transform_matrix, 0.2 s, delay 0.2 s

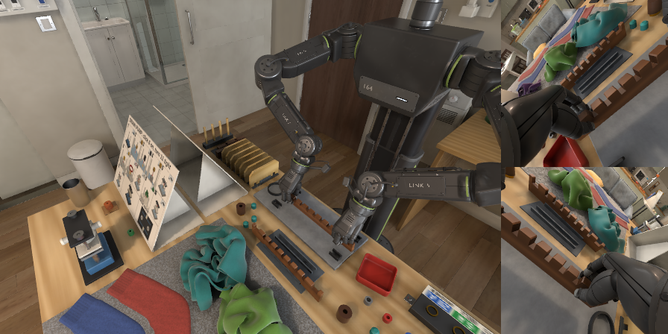R 430 -45 66, -18 0 -98, 98 1 -18, 7, tips 13 30 105, 20 49 105, 6 49 105, -8 33 50, -18 33 45. L 428 158 68, -18 1 -98, -98 -1 18, 7, tips 13 -30 105, 20 -49 106, 6 -49 105, -8 -33 49, -18 -33 45. Base. Camera 907 366 734, -45 -62 -65, -80 60 -2
right matrix: -0.009 0.983 -0.182 0.430 1.000 0.010 0.004 -0.045 0.006 -0.182 -0.983 0.066; gripper: 0.007; thumb: 0.013 0.030 0.105; index: 0.020 0.049 0.105; middle: 0.006 0.049 0.105; ring: -0.008 0.033 0.050; little: -0.018 0.033 0.045
left matrix: 0.010 -0.984 -0.178 0.428 -1.000 -0.012 0.010 0.158 -0.012 0.178 -0.984 0.068; gripper: 0.007; thumb: 0.013 -0.030 0.105; index: 0.020 -0.049 0.106; middle: 0.006 -0.049 0.105; ring: -0.008 -0.033 0.049; little: -0.018 -0.033 0.045
base: 0.000 0.000 0.000

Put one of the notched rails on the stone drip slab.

right matrix: -0.007 0.956 -0.293 0.364 1.000 0.010 0.007 -0.061 0.010 -0.293 -0.956 0.056; gripper: 0.000; thumb: 0.016 0.052 0.096; index: 0.018 0.038 0.101; middle: 0.005 0.038 0.100; ring: -0.008 0.034 0.048; little: -0.018 0.034 0.044
left matrix: 0.011 -0.957 -0.291 0.362 -1.000 -0.014 0.007 0.142 -0.011 0.291 -0.957 0.061; gripper: 0.000; thumb: 0.015 -0.051 0.096; index: 0.018 -0.038 0.102; middle: 0.004 -0.038 0.100; ring: -0.008 -0.034 0.048; little: -0.018 -0.034 0.043
